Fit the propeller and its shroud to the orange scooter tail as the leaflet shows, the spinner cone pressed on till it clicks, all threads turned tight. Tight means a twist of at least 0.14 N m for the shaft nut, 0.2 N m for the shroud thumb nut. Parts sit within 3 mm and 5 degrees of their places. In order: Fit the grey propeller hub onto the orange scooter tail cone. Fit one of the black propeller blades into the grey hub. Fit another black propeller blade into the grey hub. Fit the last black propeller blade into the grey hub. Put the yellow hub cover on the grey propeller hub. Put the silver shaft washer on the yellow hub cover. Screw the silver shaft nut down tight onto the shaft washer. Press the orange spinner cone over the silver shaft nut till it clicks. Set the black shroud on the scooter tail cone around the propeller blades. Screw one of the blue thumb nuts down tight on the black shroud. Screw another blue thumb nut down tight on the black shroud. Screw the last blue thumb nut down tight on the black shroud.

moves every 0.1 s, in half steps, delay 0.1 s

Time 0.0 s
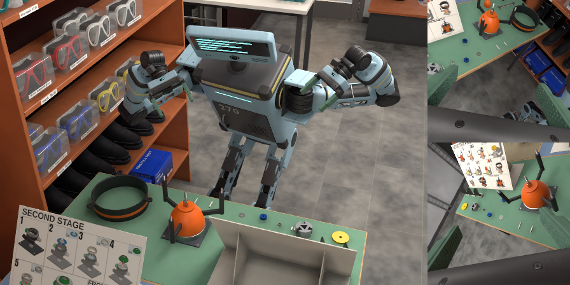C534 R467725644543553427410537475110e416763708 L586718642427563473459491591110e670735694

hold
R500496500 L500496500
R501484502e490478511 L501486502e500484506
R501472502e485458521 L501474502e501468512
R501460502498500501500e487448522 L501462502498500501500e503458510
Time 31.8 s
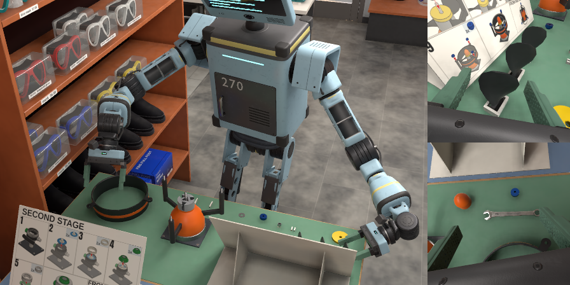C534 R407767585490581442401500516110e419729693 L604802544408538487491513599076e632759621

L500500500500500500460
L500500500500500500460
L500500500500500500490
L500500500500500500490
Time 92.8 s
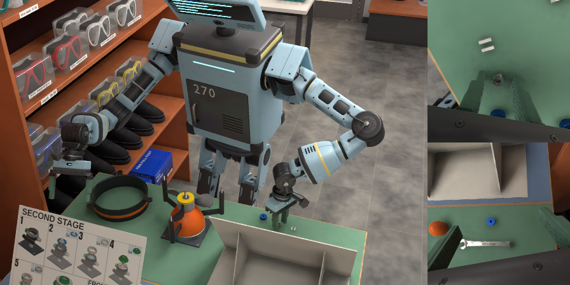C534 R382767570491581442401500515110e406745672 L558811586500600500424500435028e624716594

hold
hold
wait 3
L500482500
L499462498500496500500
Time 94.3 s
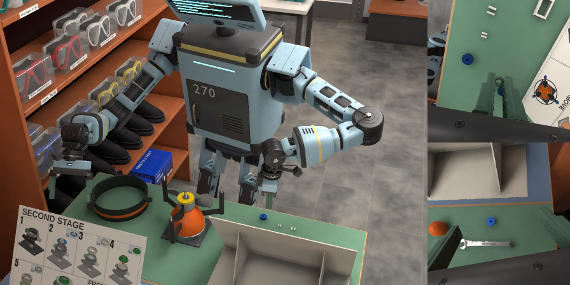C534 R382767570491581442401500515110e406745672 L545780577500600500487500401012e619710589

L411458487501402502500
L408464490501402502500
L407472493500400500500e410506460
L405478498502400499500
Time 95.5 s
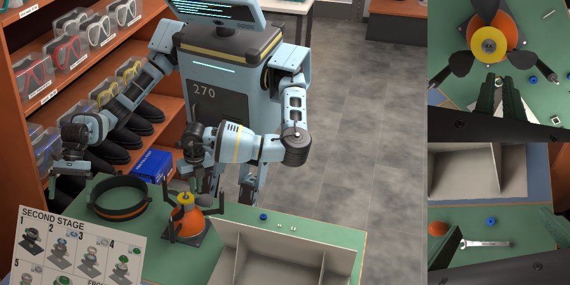C534 R382767570491581442401500515110e406745672 L483766578501600500589499546012e559717572

L484502508501482502500
hold
L500500500
L500500500500500500500
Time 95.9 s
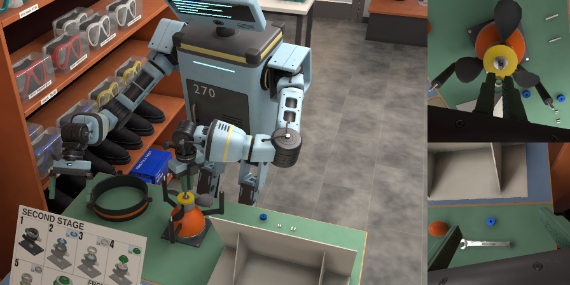C534 R382767570491581442401500515110e406745672 L478766581500600500579500561012e554718573

L499502503
L495508508
L491514514
L492516512
L496514506
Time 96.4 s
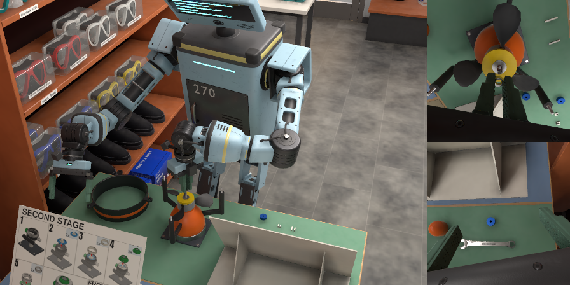C534 R382767570491581442401500515110e406745672 L477768582500600500579500561012e553719574

L498512501
L500510500
L500512500
L500514500
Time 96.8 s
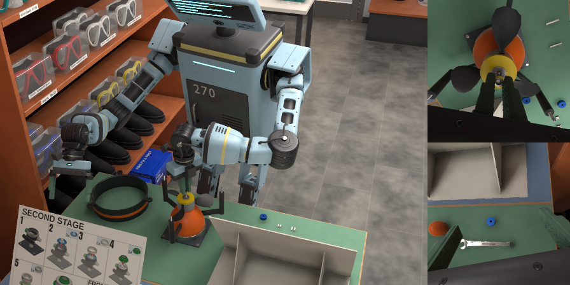C534 R382767570491581442401500515110e406745672 L476771583500600500579500561012e553721574

L500518500
L500518500
L500512500
hold
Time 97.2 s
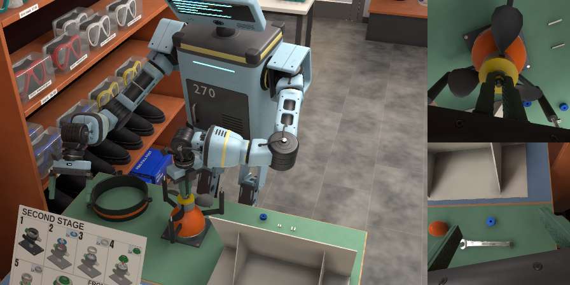C534 R382767570491581442401500515110e406745672 L476774583500600500579500561012e553723575

hold
hold
L500502500500548500500
L500502500498598501500e500482496
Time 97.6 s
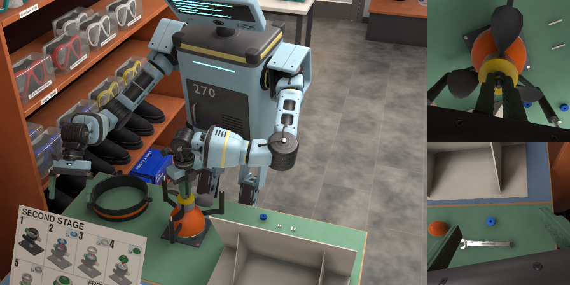C534 R382767570491581442401500515110e406745672 L476775583500600500582500557012e553723575

L500502500498614501500
L500502500498616501500
L500502500500616500500
L500502500500616500500e500482494
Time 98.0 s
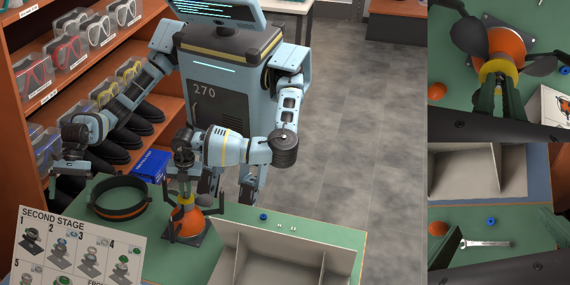C534 R382767570491581442401500515110e406745672 L476775583500600500597500475012e553720574

L500502500498616501500
L500502500498616501500
L500502500498616501500
L498502501500616500500e497484499
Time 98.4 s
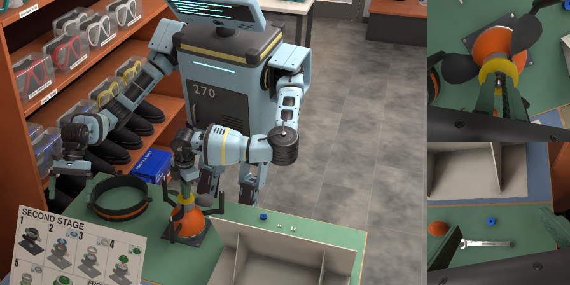C534 R382767570491581442401500515110e406746672 L476775583500600500542500409012e553716573

L498502501500616500500
L498502501498616501500
L498502501498616501500
L498502501498616501500e499486498
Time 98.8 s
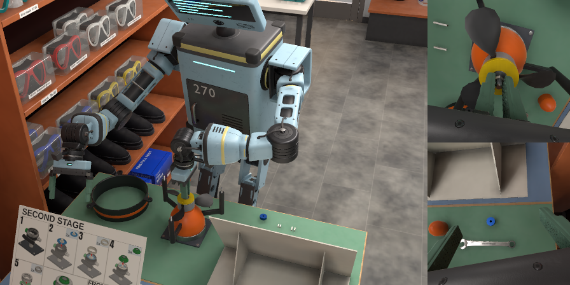C534 R382767570491581442401500515110e406745672 L476775583500600500456500410012e552714573

L498502501498616501500
L498502501498616501500
L498502501501616502500
L498502501501618502500e499488498
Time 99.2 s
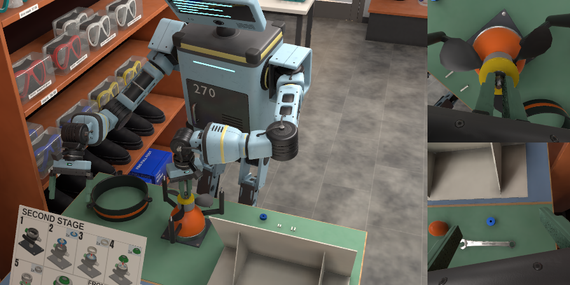C534 R382767570491581442401500515110e406745672 L476775583500600500403500477012e552711572

L499502503498616501500
L499502503498616501500
L499502503501616502500
L501502502501616502500e499490498
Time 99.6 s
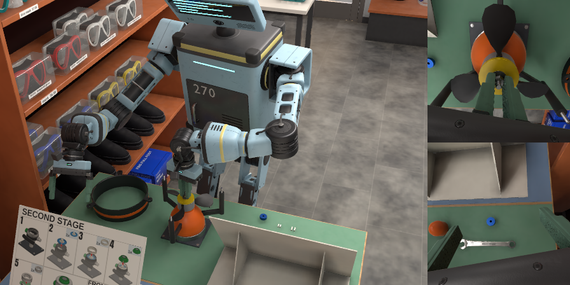C534 R382767570491581442401500515110e406745672 L476775583500600500421500561012e552709572

L501502502501616502500
L501502502500608500500
L501502502500568500500
hold
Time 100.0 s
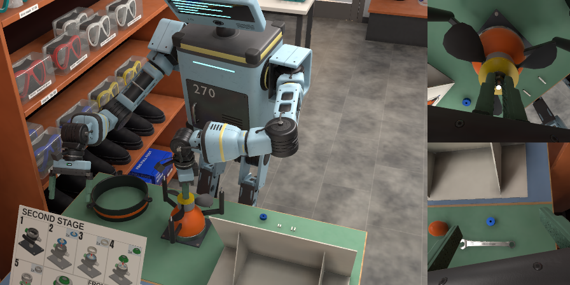C534 R382767570491581442401500515110e406746672 L476775583500600500490500599012e552708572

hold
hold
L500502500500496500510
L500502500500484500509
